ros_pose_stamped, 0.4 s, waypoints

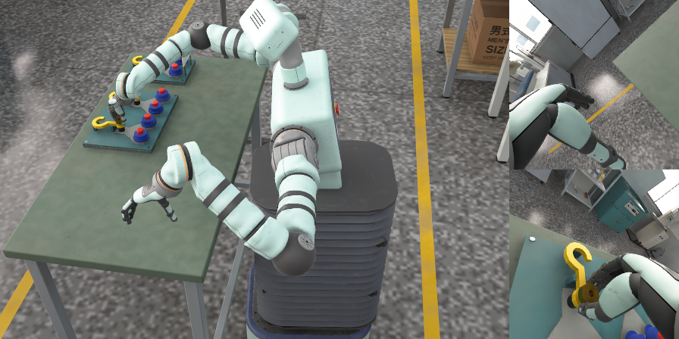R 652 -235 864, 0 1 -100, 69 -72 -1, 23, tips 9 20 104, 18 57 105, 3 55 105. L 392 428 1088, 0 0 -100, -100 0 0, 81, tips 13 10 103, 18 -89 104, 3 -89 105. Base. Camera 100 1316 2022, 5 -75 -66, -100 -4 -2
right_pose: {position: {x: 0.6521, y: -0.2346, z: 0.8643}, orientation: {x: -0.927, y: -0.374, z: -0.001, w: 0.003}}
right_gripper: {position: 0.0231}
right_thumb: {thumb_x: 0.0093, thumb_y: 0.0205, thumb_z: 0.1043}
right_index: {index_x: 0.0178, index_y: 0.0571, index_z: 0.1052}
right_middle: {middle_x: 0.0032, middle_y: 0.0553, middle_z: 0.1048}
left_pose: {position: {x: 0.3921, y: 0.4281, z: 1.0875}, orientation: {x: 0.707, y: -0.707, z: 0.000, w: 0.001}}
left_gripper: {position: 0.0806}
left_thumb: {thumb_x: 0.0127, thumb_y: 0.0103, thumb_z: 0.1033}
left_index: {index_x: 0.0178, index_y: -0.0890, index_z: 0.1043}
left_middle: {middle_x: 0.0035, middle_y: -0.0895, middle_z: 0.1053}
base: {forward: 0.0000, left: 0.0000, turn_left: 0.000}

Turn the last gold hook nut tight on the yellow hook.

right_pose: {position: {x: 0.6528, y: -0.2345, z: 0.8646}, orientation: {x: -0.798, y: -0.603, z: 0.004, w: 0.001}}
right_gripper: {position: 0.0309}
right_thumb: {thumb_x: 0.0105, thumb_y: 0.0166, thumb_z: 0.1043}
right_index: {index_x: 0.0178, index_y: 0.0627, index_z: 0.1053}
right_middle: {middle_x: 0.0031, middle_y: 0.0600, middle_z: 0.1049}
left_pose: {position: {x: 0.3920, y: 0.4271, z: 1.0879}, orientation: {x: 0.707, y: -0.707, z: 0.000, w: 0.000}}
base: {forward: 0.0000, left: -0.0001, turn_left: -0.001}
